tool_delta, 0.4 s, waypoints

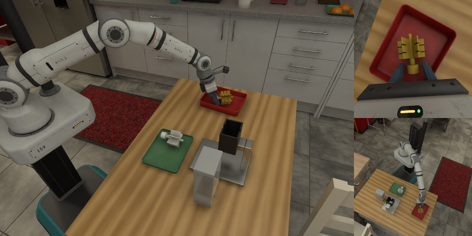R 152 681 872, 34 94 3, 7 0 -100, 48. Camera 707, -4 67 74, 100 5 0

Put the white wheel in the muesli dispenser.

R513503451500500500500
